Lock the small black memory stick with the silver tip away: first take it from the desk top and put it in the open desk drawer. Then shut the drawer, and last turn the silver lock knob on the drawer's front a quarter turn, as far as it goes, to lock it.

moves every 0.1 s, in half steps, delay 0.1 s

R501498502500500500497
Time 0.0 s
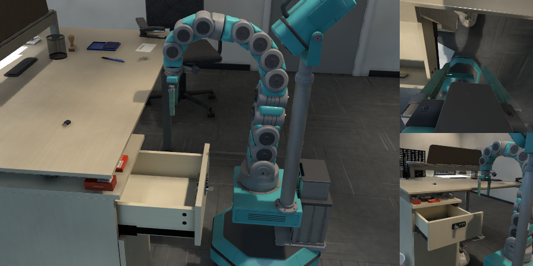C530 R479685623500600500508500600080e538608624

R497488500501502504500
R490472497502504513492
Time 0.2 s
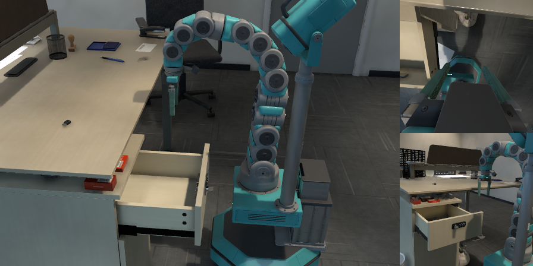C530 R478684623499600500509500600077e539607623

R484454492503508520500
R476438488505512526496
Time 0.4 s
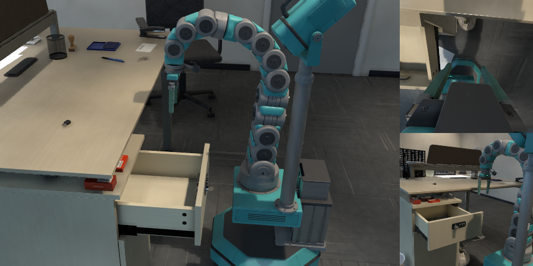C530 R477681623494600502511499599072e540607622

R459434479507512530500
R443440465507512530500
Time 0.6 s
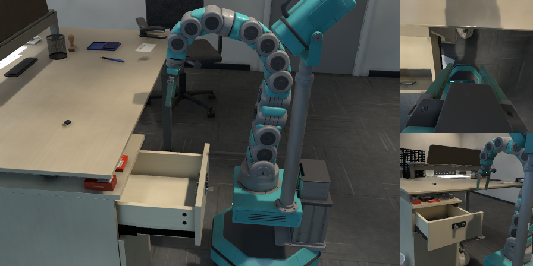C530 R474673621483598505516498599068e545605619

R432456456505512526500
R422470446502508523496
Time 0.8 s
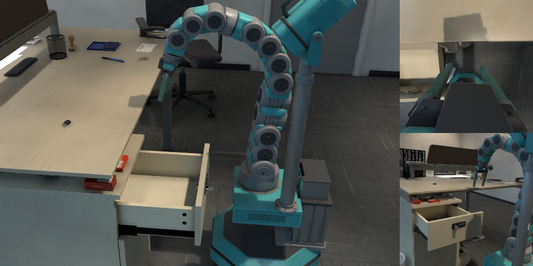C530 R465666615472595509521497598068e545604611

R417482443503506520500
R415492441504506515500
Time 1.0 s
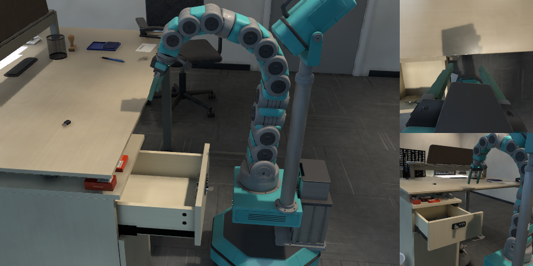C530 R458664610466594510523498597064e543604608

R415498441502504513500
R415498441501504514497
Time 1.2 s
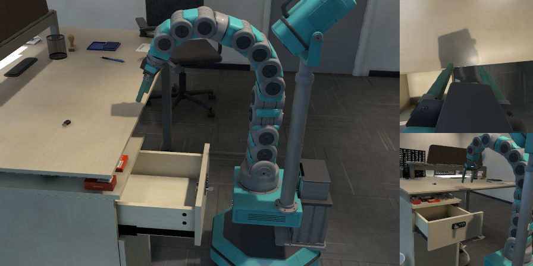C530 R446663602461591513526497596064e533606599

R418496441501504514500
R415498441502504513500
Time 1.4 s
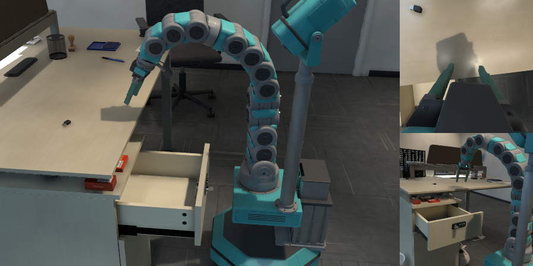C530 R439663597458590514528497596061e530606596

R414496439501504514500
R415500441501504514497
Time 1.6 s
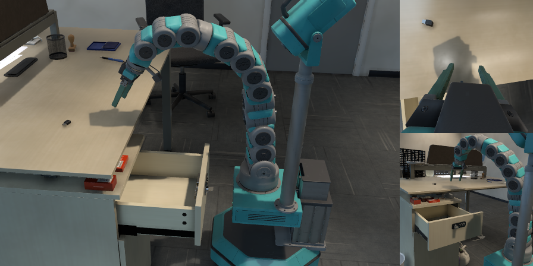C530 R428662589454587517530497595061e519610589

R417494440501504514500
R417496440501504514500
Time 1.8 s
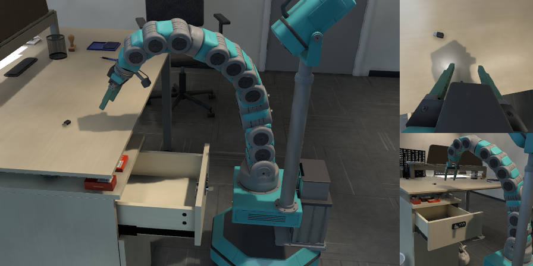C530 R418662582450585518532498595058e511614584

R421498445501504514500
R423498448502504513500
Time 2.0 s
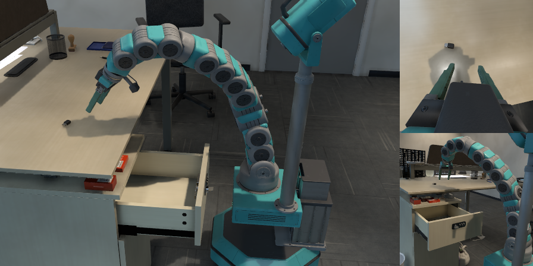C530 R410661576447582520534499594058e503618580

R436498458501502512500
R456498471499500508497
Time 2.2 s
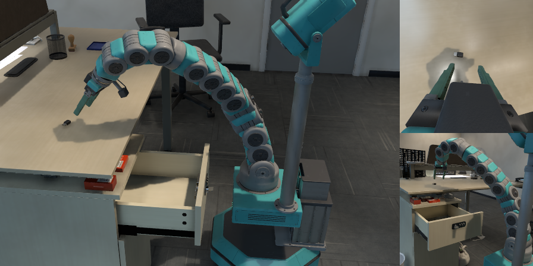C530 R403661571445581522535499594058e498621579

R477496482499500506497
hold
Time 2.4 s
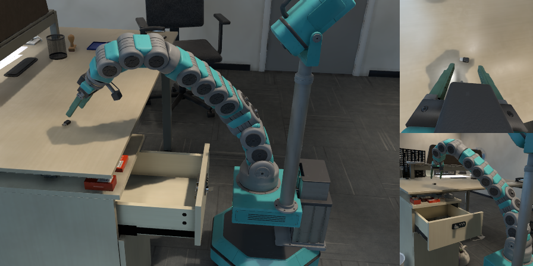C530 R400661568443579521535500594057e492625577

R498500501
hold
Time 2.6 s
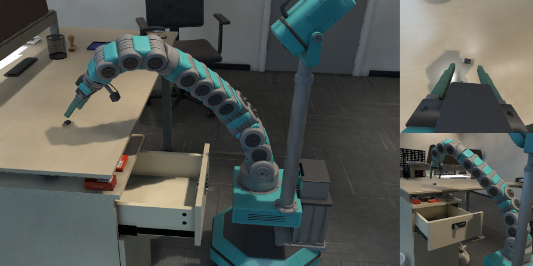C530 R399661568443579522535500594055e491626577

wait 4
R502496503
hold
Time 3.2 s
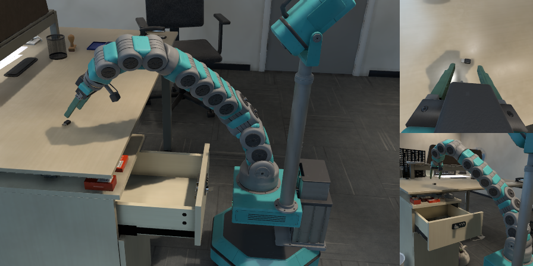C530 R399661568443579522535500594055e491626577

R501496502
hold
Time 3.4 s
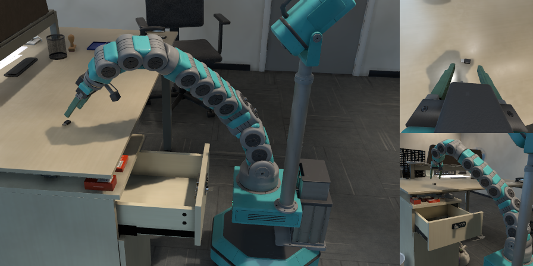C530 R399661568443579521535500594055e491626577

hold
R500500503
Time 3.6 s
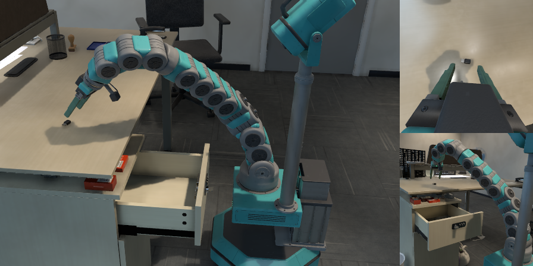C530 R399661568443579522535500594055e491626577

R490514507500502500500
R478530511500504500497
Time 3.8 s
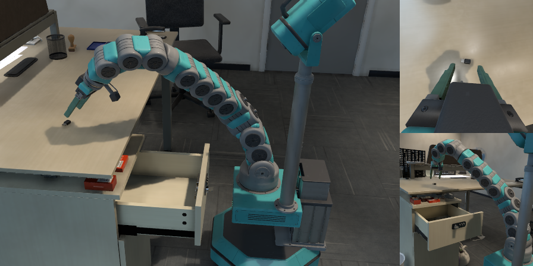C530 R399661568443579522535500594055e491626577

R468542511500506500500
R468544511
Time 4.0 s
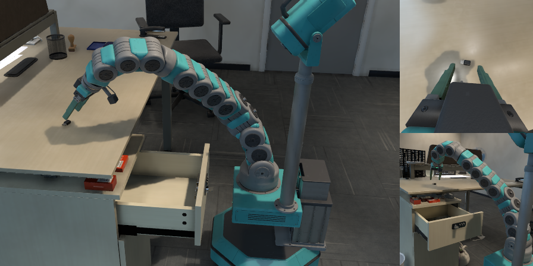C530 R395666570443579523537500593055e486630577

R476534511501502502500
R487520510500502503491
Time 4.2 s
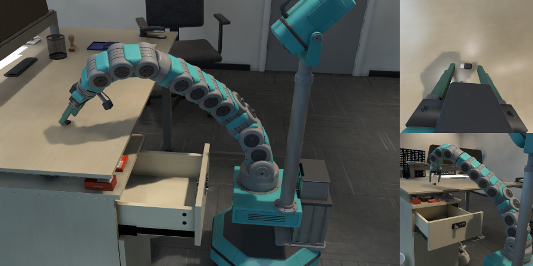C530 R392670570444579524538500592052e485631577

R494510505
R500502503500500500500
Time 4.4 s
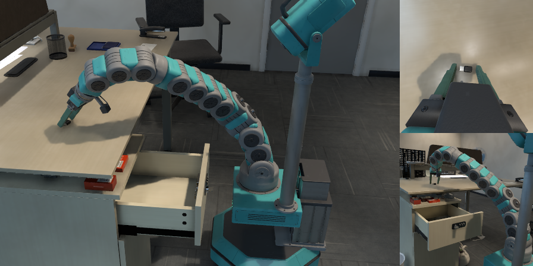C530 R390672571443579524539500592044e485632577

hold
R501496502500500500460
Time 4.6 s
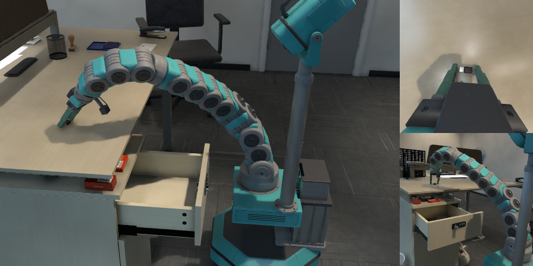C530 R390673571443579524539500592043e484632577

R501496502500500500460
R501498502500500500465
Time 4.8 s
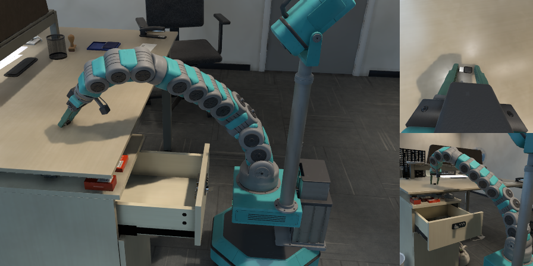C530 R390673571443579524539500592031e484632577

hold
R507488500
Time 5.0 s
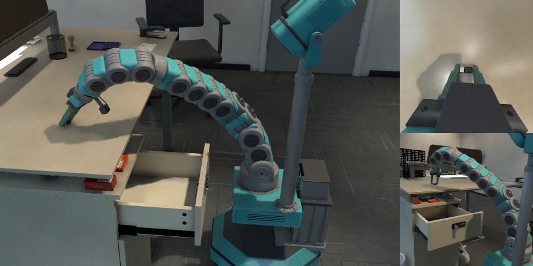C530 R390673572444579524539500592030e484632577

R516470495
R524456492
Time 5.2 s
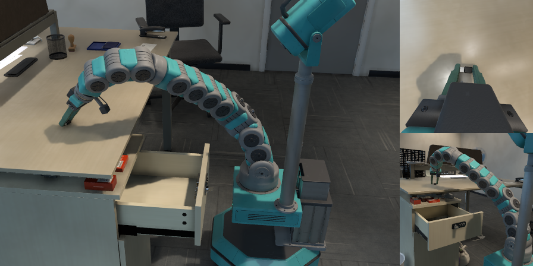C530 R391671571443579524539500592030e485631577

R524454492
R518464494
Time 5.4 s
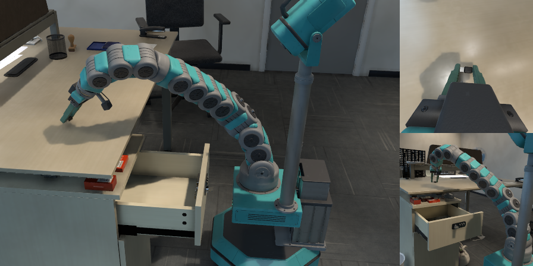C530 R393667570443579524539500592030e485631577

hold
R502496503
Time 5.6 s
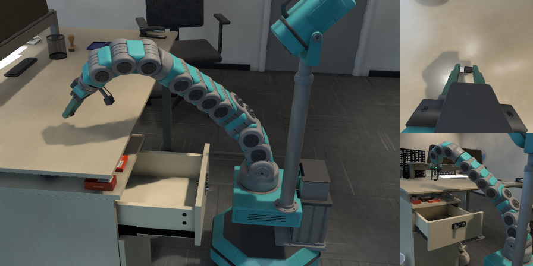C530 R395663569443579524539500592030e485631577

hold
hold
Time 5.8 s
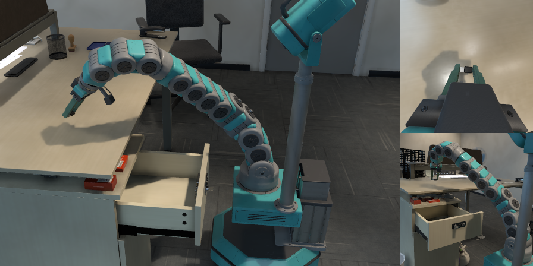C530 R395663569444579524539499592030e485631577

R501496502
Re505494494
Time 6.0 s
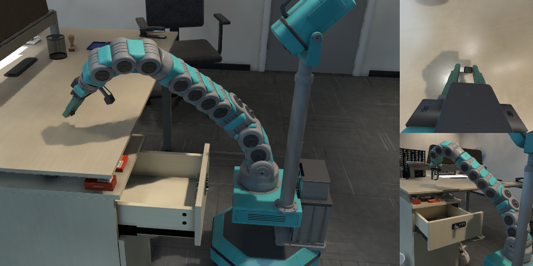C530 R395663569444579524539499592030e485631577

hold
Re508492491
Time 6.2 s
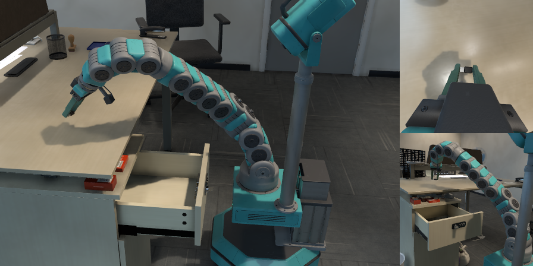C530 R395663569443579524539500592030e485630576

R503500500500500500500
R517500492500496500500
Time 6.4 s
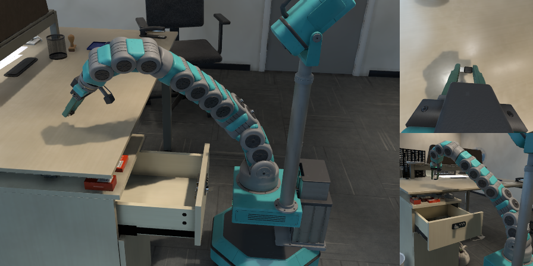C530 R395663570443579524539500592030e486629576

R536496485500490500500
R563492477499484498500
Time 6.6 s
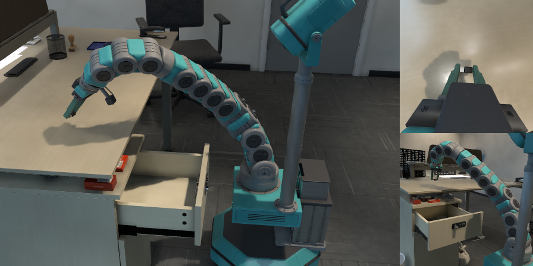C530 R397663568443579523537500593030e489627575

R583494470499478496500
R598494464501474494500
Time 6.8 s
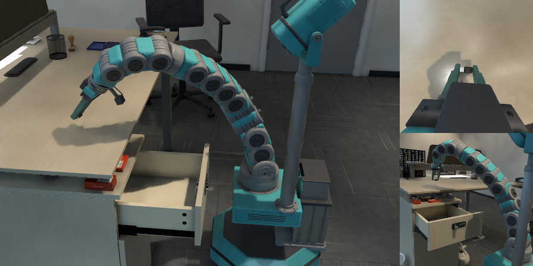C530 R404663565441579519530500595030e498622575

R603494460501474494500
R605496460501474494500
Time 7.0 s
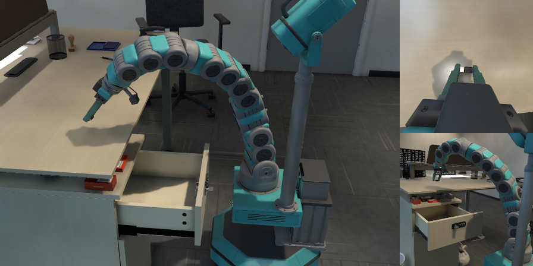C530 R418663560441580511517499598030e516615575

R605496460500472493500
R605494460500472493500
